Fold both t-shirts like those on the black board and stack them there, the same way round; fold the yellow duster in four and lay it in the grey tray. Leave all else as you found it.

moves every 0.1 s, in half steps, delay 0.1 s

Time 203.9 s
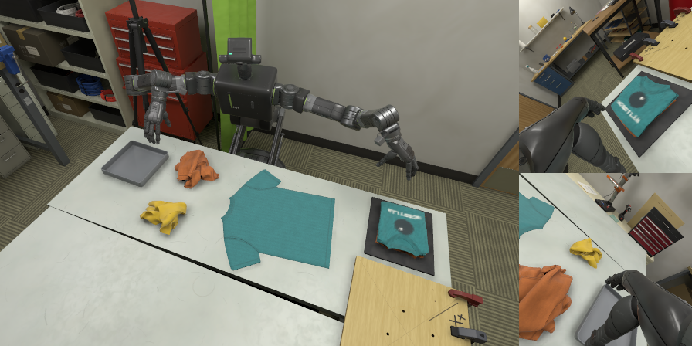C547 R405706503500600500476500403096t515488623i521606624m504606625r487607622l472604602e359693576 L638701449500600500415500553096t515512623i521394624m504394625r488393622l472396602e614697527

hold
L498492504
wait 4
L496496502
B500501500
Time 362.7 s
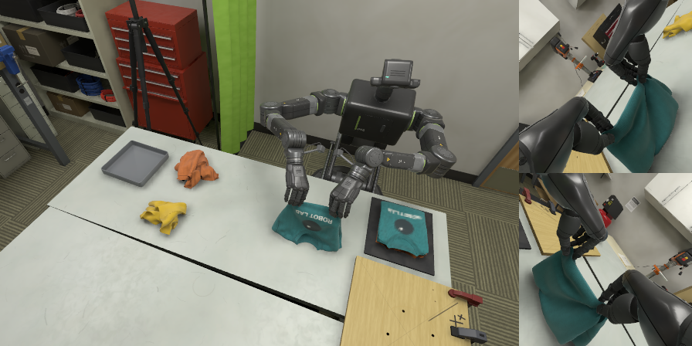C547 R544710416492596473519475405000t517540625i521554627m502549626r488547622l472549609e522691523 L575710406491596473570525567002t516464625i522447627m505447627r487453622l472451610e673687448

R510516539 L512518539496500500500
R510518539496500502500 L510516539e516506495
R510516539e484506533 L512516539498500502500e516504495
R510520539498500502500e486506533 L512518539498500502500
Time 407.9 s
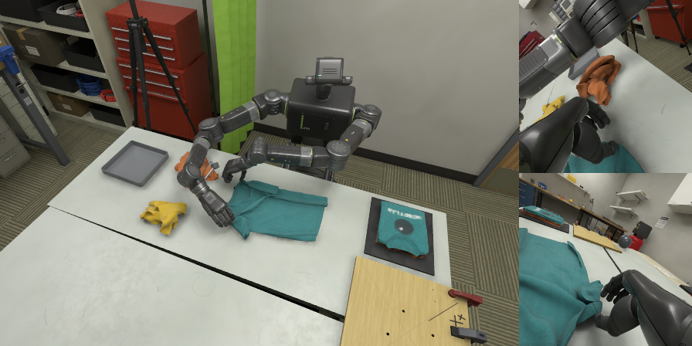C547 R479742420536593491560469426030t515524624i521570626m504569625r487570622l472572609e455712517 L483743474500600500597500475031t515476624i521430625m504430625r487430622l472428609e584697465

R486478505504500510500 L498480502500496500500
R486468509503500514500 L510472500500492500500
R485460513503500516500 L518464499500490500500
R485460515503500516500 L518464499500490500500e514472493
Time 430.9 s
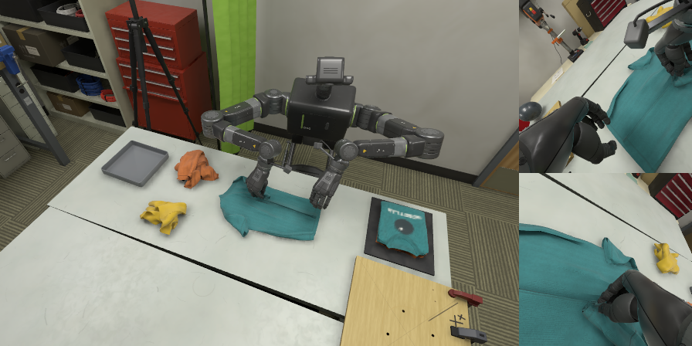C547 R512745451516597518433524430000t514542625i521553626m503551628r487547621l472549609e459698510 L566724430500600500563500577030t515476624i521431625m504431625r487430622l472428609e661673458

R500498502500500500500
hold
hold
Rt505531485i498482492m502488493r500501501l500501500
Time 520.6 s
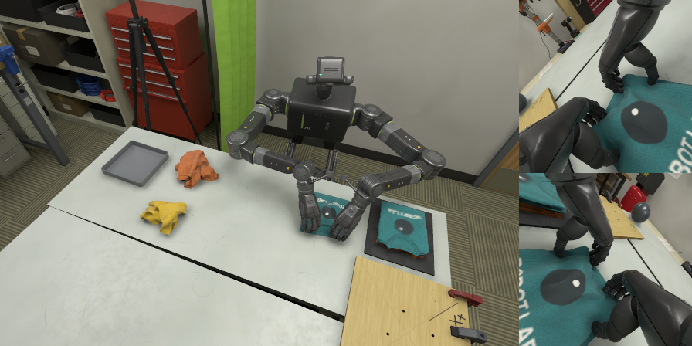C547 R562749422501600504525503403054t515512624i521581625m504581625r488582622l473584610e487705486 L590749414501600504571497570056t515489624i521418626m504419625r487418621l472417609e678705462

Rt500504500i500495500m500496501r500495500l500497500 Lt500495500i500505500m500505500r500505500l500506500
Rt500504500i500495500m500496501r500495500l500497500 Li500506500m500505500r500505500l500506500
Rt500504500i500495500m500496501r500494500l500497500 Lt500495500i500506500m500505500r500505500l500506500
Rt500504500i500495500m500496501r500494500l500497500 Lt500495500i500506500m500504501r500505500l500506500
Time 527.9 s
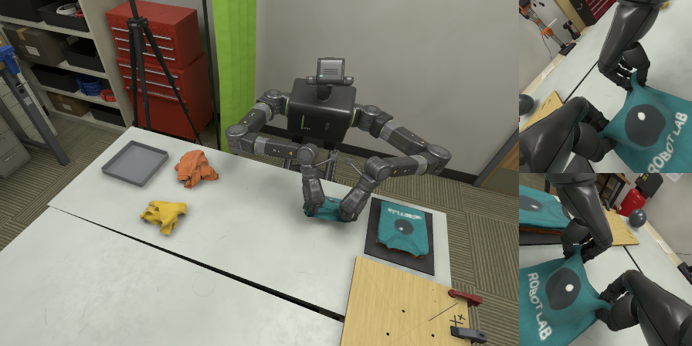C547 R564732429502600506525505403006t517532625i523553627m503554625r487549622l472549609e487696486 L592732421502600506571494570007t516472624i522449626m502451626r487452621l472451609e680698463

R505464522 L505462522
R505462522 L507462522
R505462522498500500500 L507462522
R505462522 L507462522
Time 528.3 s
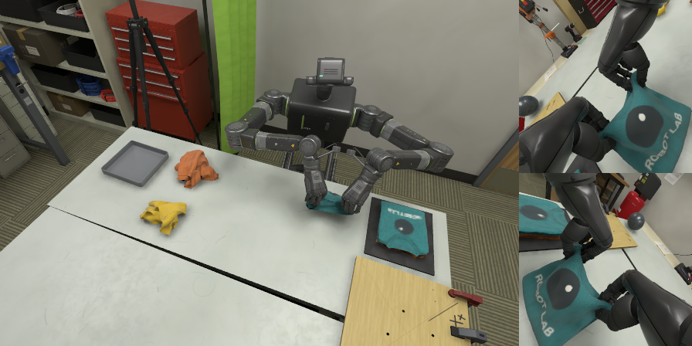C547 R565725433502600506525505403006t517532625i523553627m503554625r487549622l472549609e487692486 L593725425502600506571495570007t516472624i522449626m502451626r487452621l472451609e681695464

R505462522 L505462520498500500500
R505456520e506470502 L505456520
R505450520500502502500 L505450518498502500500
R503446520 L505446516500504500500
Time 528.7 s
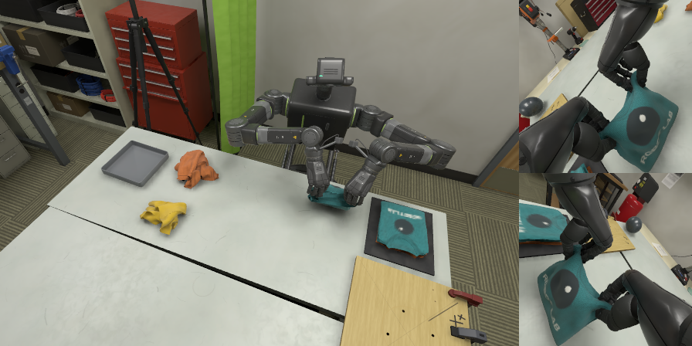C547 R567717436502600505525504403006t517532625i523553627m503554625r487549622l472549609e488688486 L594717428502600504571496570007t516472624i522449626m502451626r487452621l472451609e682693465

R503448520498502500500 L503446516500504500500
R503448518498502500500 L503446516e498476502
R503448518498504500500 L503448516498502500500e500474504
R503448518 L503448516
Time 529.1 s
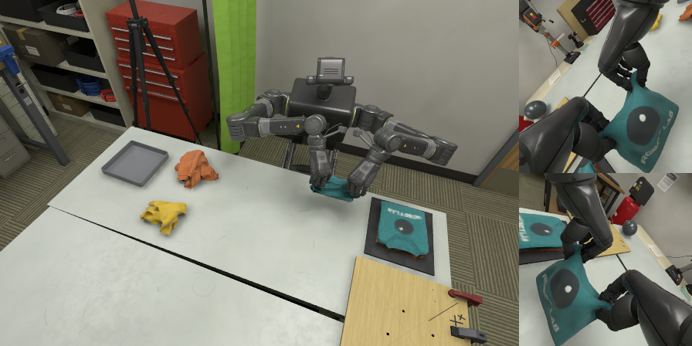C547 R568707440501600504524503403006t516532625i523553627m503554625r487549622l472549609e489682487 L595707431502600504572496569007t516472624i522449626m502451626r487452621l472451609e682689466

R503452516 L503454514498502500500
R501470512 L502468508500502500500
L500486504
hold
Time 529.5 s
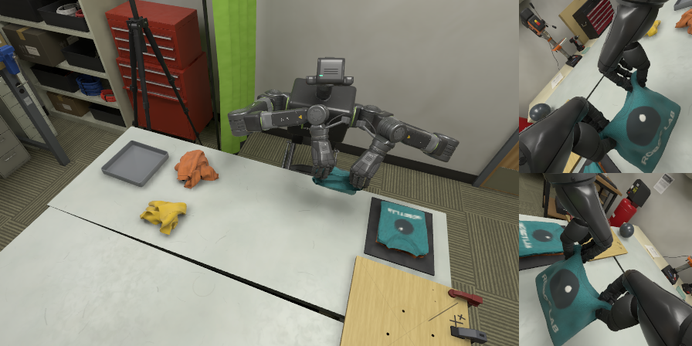C547 R569700442501600503522503403006t516532625i523553627m503554625r487549622l472549609e491677487 L596700433501600503573497568007t516472624i522449626m502451626r487452621l472451609e682685466

hold
hold
L500498504
hold
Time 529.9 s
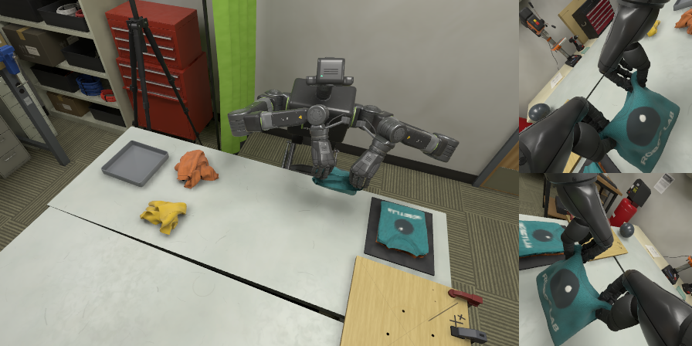C547 R569700442501600503523503403006t516532625i523553627m503554625r487549622l472549609e491677487 L596700433501600504573497568007t516472624i522449626m502451626r487452621l472451609e682685466

hold
hold
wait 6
B500506500
B500516500
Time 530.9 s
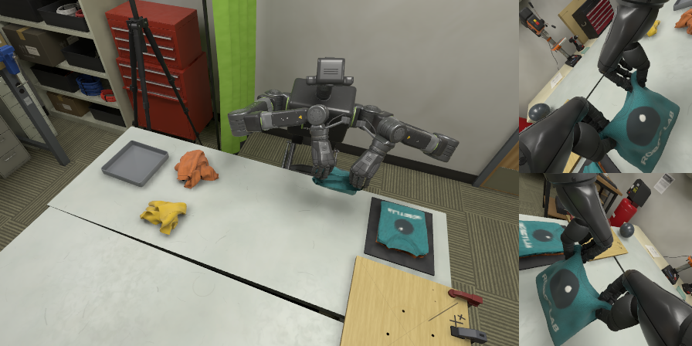C547 R569700442501600503523503403006t516532625i523553627m503554625r487549622l472549609e491677487 L596700433501600504573497568007t516472624i522449626m502451626r487452621l472451609e682685466

B500528500
R506498500500502502500 B500539500
B500548500
B500556500
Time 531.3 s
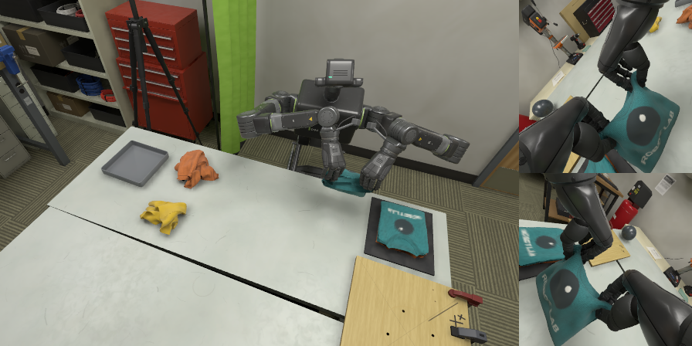C547 R580700439501600503522503402006t516532625i523553627m503554625r487549622l472549609e501677485 L608700430502600503573496568007t516472624i522449626m502451626r487452621l472451609e691685464

B500562500
B500565500
B500566500
B500565500
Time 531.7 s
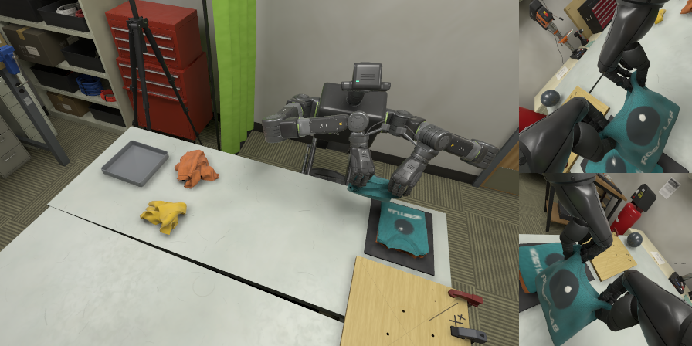C547 R605700433501600503522503402006t516532625i523553627m503554625r487549622l472549609e524676479 L632700424501600504573497568007t516472624i522449626m502451626r487452621l472451609e715685458

B500563500
B500556500
B500548500
B500539500
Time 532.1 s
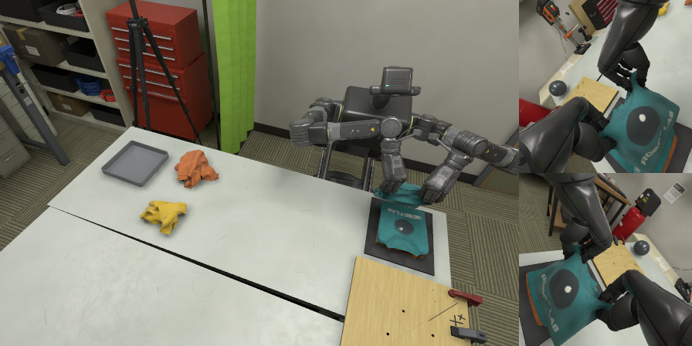C547 R629700426501600503522503402006t516532625i523553627m503554625r487549622l472549609e549676473 L657700418501600504573497568007t516472624i522449626m502451626r487452621l472451609e739685451

B500529500
B500517500
hold
hold
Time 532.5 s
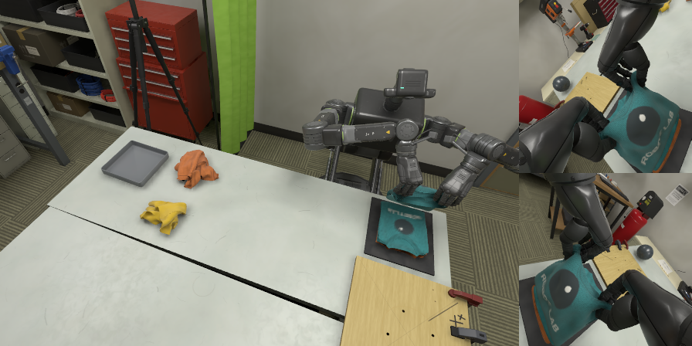C547 R639700424501600503522503402006t516532625i523553627m503554625r487549622l472549609e560676470 L667700415501600504573497568007t516472624i522449626m502451626r487452621l472451609e751684448

hold
hold
hold
hold
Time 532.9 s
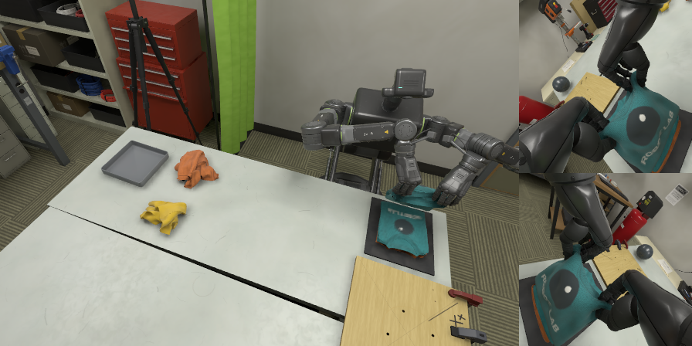C547 R638700424501600503522503402006t516532625i523553627m503554625r487549622l472549609e561676470 L666700415502600503573497568007t516472624i522449626m502451626r487452621l472451609e751685448

hold
hold
R500508502 L500508502
R504518502500502500500 L502518502500502500500
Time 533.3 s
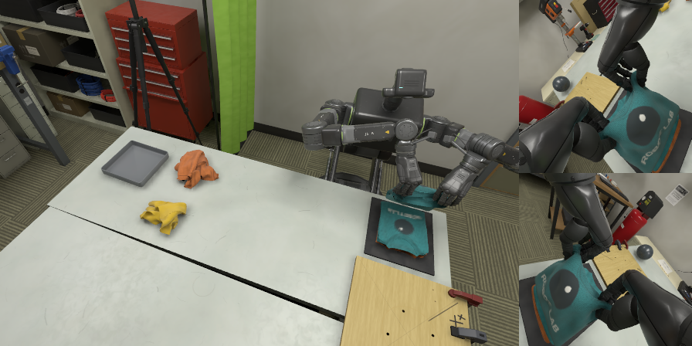C547 R638700424501600503522503402006t516532625i523553627m503554625r487549622l472549609e561676470 L666700415501600503573497568007t516472624i522449626m502451626r487452621l472451609e752685448

R506526504 L504524502
R504526504500502500500 L504522500500504500500
R502526504500502500500 L502524502
R502524502 L502524502500504500500
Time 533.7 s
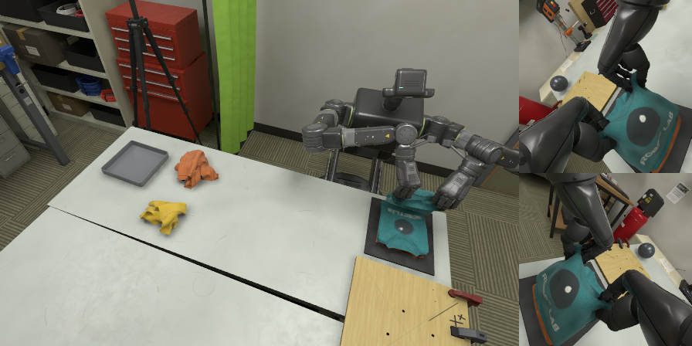C547 R640705424501600503520503402006t516532625i523553627m503554625r487549622l472549609e561679469 L667705415501600504575497567007t516472624i522449626m502451626r487452621l472451609e753687449

R504524502500502500500 L502524502
R504524502500502500500 L502522500
R498524496 L498522494500502500500
R493522488 L495522488
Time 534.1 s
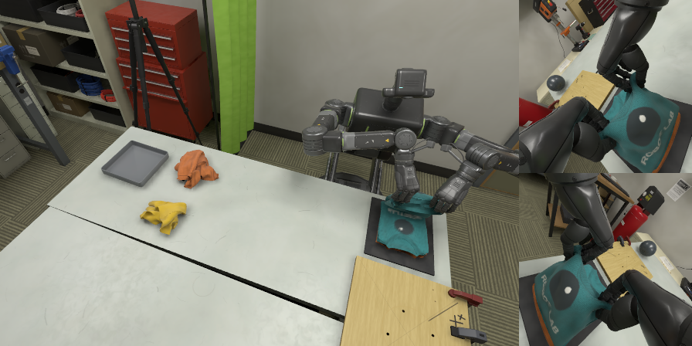C547 R641710424501600503519503402006t516532625i523553627m503554625r487549622l472549609e561681468 L667710415501600504575497566007t517472624i522449626m502451626r487452621l472451609e755690450

R491522484 L493522484
R491522482502502498500 L493520482
R493520484 L493520484
R491522484 L493522484
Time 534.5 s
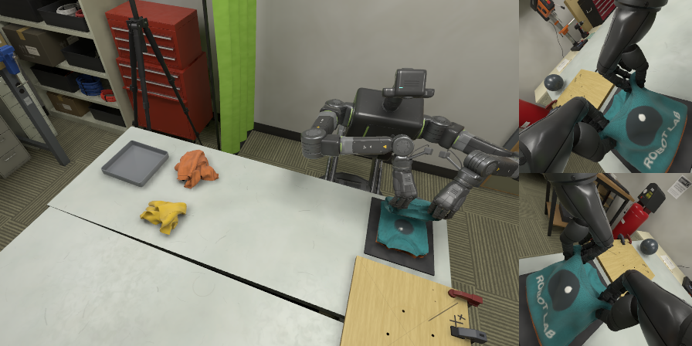C547 R639715420502600504518504402006t516532625i523553627m503554625r487549622l472549609e561685467 L666715411502600504576496565007t517472624i522449626m502451626r487452621l472451609e754692449

R491522486 L493520484502500500500
R491522484 L493520484
R493522486502500500500 L493522486
R493522488 L493524488500500498500
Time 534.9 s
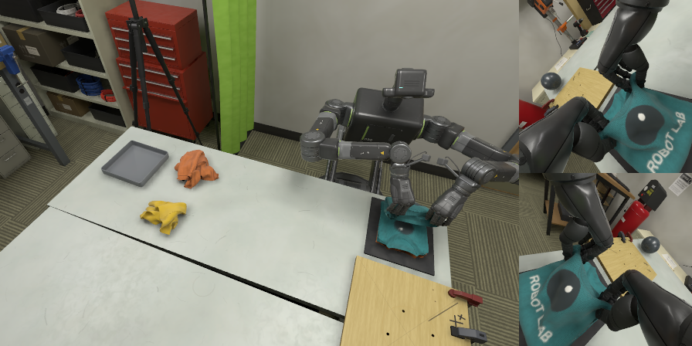C547 R638720417502600504518504402006t516532625i523553627m503554625r487549622l472549609e560688467 L665720408502600505576495565007t517472624i522449626m502451626r487452621l472451609e753694447

R494524490e496510500 L495524488
R493524488 L495524488e494504496
R493524488500500500500 L494524490500500500500
R493522488 L493522490
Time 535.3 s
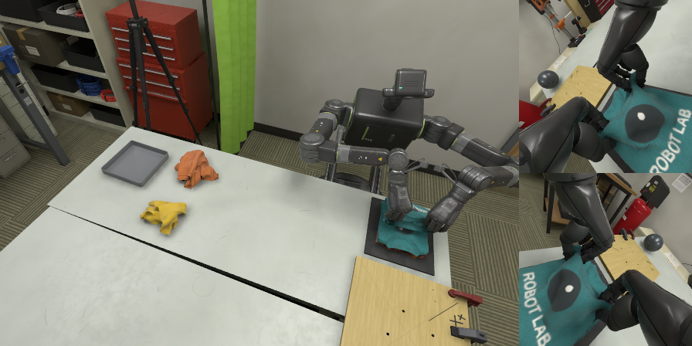C547 R637725414502600506518505402006t516532625i523553627m503554625r487549622l472549609e560690467 L664725405503600506576494565007t517472624i522449626m502451626r487452621l472451609e751696446

R493526490502500498500 L494524490502500500500
R493524490 L495524488
R494520492 L494520490
R494516496 L496516494
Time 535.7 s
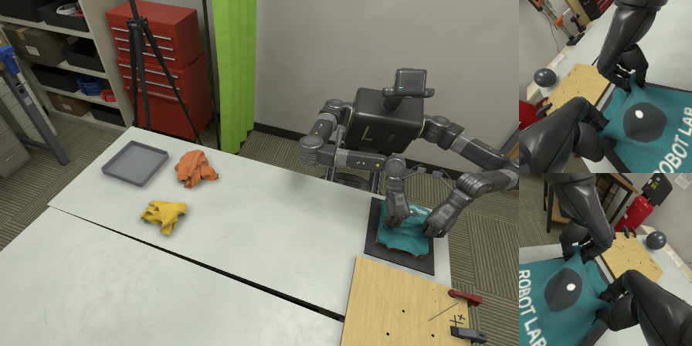C547 R636730411503600507518506402006t516532625i523553627m503554625r487549622l472549609e559693467 L663730402502600507576494565007t517472624i522449626m502451626r487452621l472451609e750697446

R496514498 L498512498
R496514498 L498512498
R498514498 L498514498
R496514498 L496516498
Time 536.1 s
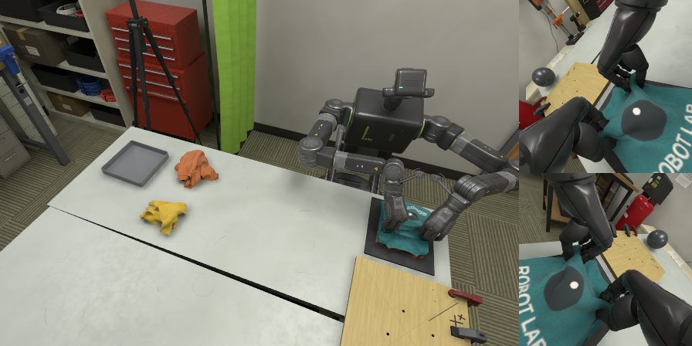C547 R635733410503600506518506402006t516532625i523553627m503554625r487549622l472549609e559695467 L662733401502600507576494565007t517472624i522449626m502451626r487452621l472451609e750699445

R496514498 L496514498
R496514498 L498514498
hold
R498506500
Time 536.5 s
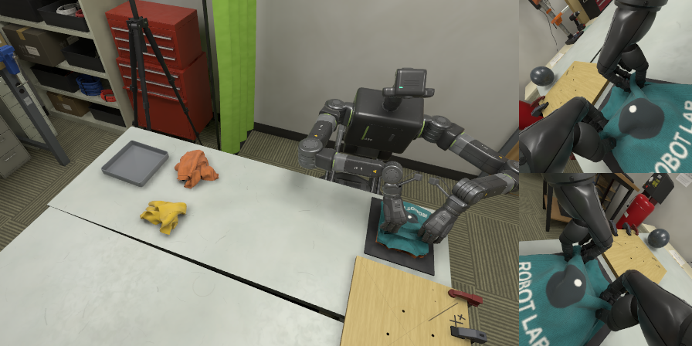C547 R635736410503600506518506402006t516532625i523553626m503554625r487549622l472549609e559697467 L662736400502600506576494565007t517472624i522449626m502451626r487452621l472451609e749700445

hold
R498502502
hold
R498500502t502530488i496483493m501495498r500502501l499503501 L498502500t501471489i498516493m503507496r500497501l499497501
R496500500t500509497i498504500m501511501r500512502l496514503 Lt499491497i499495500m501490500r499484503l496483503
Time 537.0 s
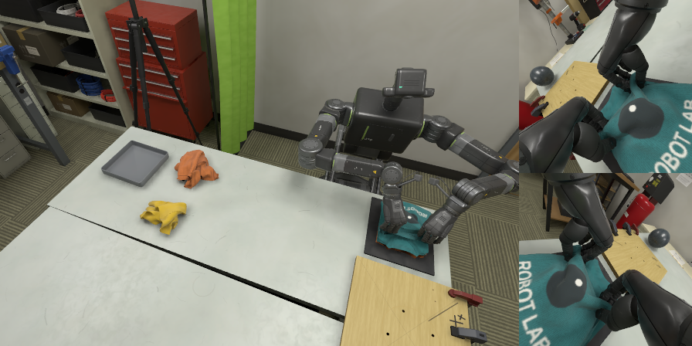C547 R635736410503600506518506402006t516532625i523553627m503554625r487549622l472549609e559697467 L662736400502600507576494565007t517472624i522449626m502451626r487452621l472451609e749700445

R496500498t499482500i500529501m500529501r498534502l498531502 L498502498t499515501i501471502m501468501r499469502l499472502
R494500498t500470500i503531500m500532500r498537499l500534499 L500500496t499525501i502466500m501460501r499465500l501464498
R494498496t500468499i501526498m500528499r501526498l504523498 L498498496t499529500i502469498m502468498r501478498l503476497
Rt500479498i500521495m501520498l503512498 Lt499522498i502476495m502480496r502491498
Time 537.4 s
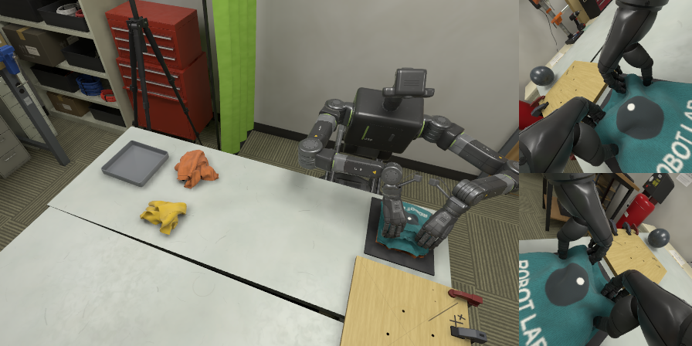C547 R635736409503600506518506402052t515513625i521580627m504580625r485583623l470582611e559698467 L662736399502600506576494565052t515488625i520422627m504419627r486419624l471418611e749700445

R496498496t500495499i500515495m501514499r502504499l502505499 L496500498t500506499i502484496m501488496r502494498l502497499
R498498498t500502500i500504499m500510499l501504499 L498498498t500498500i502490497
R498496498i500496501m500506500 L498496496t500493501i500506501m499501501r500501500l500501500
R498496498t500505500i500491502m500498501r500496500l500497500 L498494498t501487501i499515503m499508502r500504500l500502500
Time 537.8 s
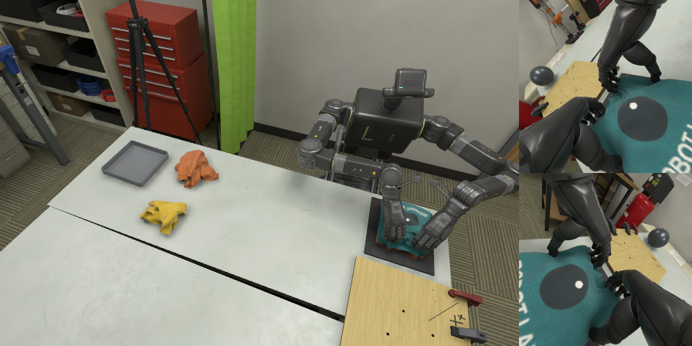C547 R634736408503600506518506402078t515503624i521595624m504597624r487589622l473591609e559698467 L662737398502600507576494565081t515498624i522402622m505403623r488411621l473411609e749701444

R496496498t500509501i500490502m500493502r500495500l500496500 L498494498t501481500i498519503m499510502l500502500
R496496498t501511500i500491501m500491501l499497500 L498494498i499513501m500508501r500503500l500503500
Rt500507500r500496500l499499499 L498496498t500492499i500508500m500507500r500506500l500505500
R496498498t500502500m499495500r500496500l499499498 L498496498t500497499i500506499m500508500r500510500l500509500
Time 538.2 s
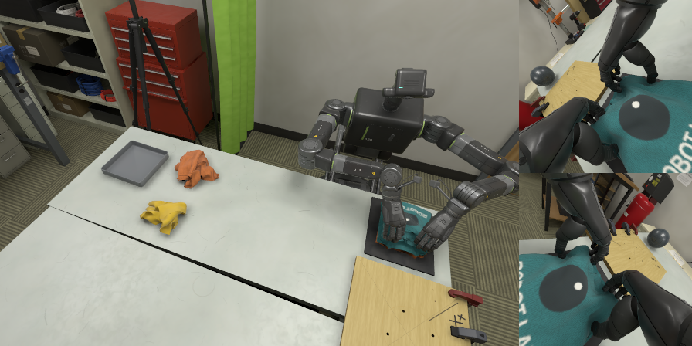C547 R634736407503600507518506402059t515513624i521583626m505590625r487585622l473583611e559697467 L662736397502600507576494565048t516481625i521421626m504414625r488416622l473415609e748700444

R496498498t500501500i500497500m499495500r500494500l499498498 L498498498t500500499i500505500m500508500r500510500l500509500
R496498498t500499500 L498496496t500501500r500508500l500507500
R496496498m500497500r500496500l500498499 Li500502500m500504500r500505500l500505500
R496496498t499500500i500498500r500497500l500498500 L498496498r500504500l500504500
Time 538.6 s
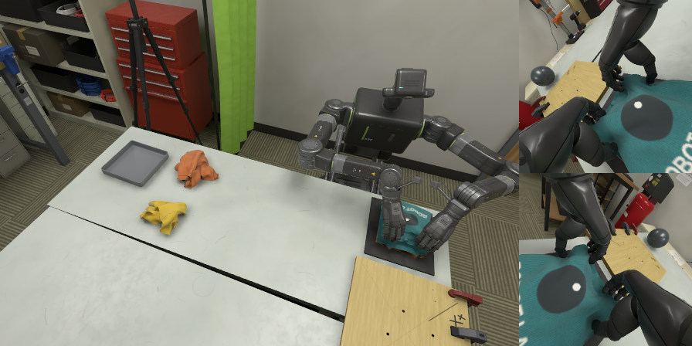C547 R633736406503600507518506402054t515513624i521580626m504585625r487579622l472580609e559697467 L661736396502600507576494565041t516480624i521427625m504422625r488428622l473425609e748700444

R496496498 L496498498i500501500
R496496498t500501500m500499500r500498500 L496496496m500501500l500502500
R496496498m500499500l500499500 Lt499500500i500501500r500501500
R496498498 L500496498m500501500r500501500l500501500
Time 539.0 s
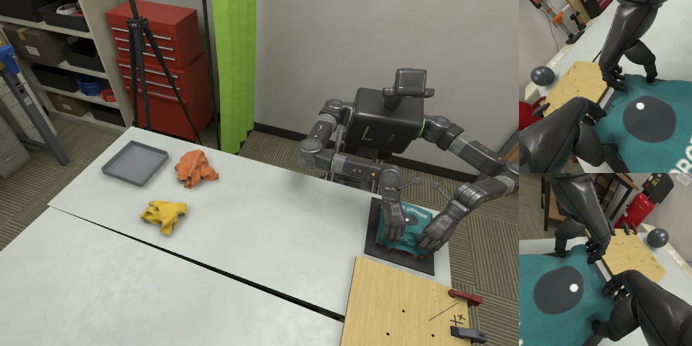C547 R633736405503600507518506402053t515513624i521578626m504584625r487576622l472578609e559697467 L661736395502600507576494565040t516481624i521428625m504424625r488431622l473429609e747700443

R498498498i500499500m500499500r500499500l500498500 L500496498l500501500
R498498498m500499500 L498496496r500501500
R498496498 Ll500501500
R496496500m500499500r500499500 L498498500
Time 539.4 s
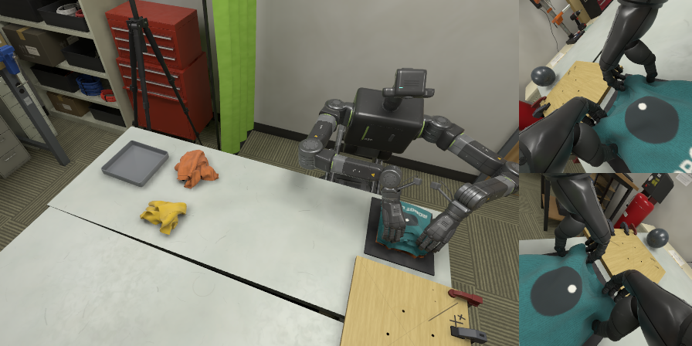C547 R632736404503600507518506402051t515514624i521578626m504582625r487575622l472577609e559697467 L661735395502600507576494565040t515481624i521428625m504425625r488432622l472430609e747700443

Rt500501500i500499500
hold
Rm500499500l500499500
Rr500499500
Rt500501500
R498496502i500499500m500499500 L500494502
R498484500502500500500 L500484500502500498500
R496470500504500498500l500499500 L498470496504500498500
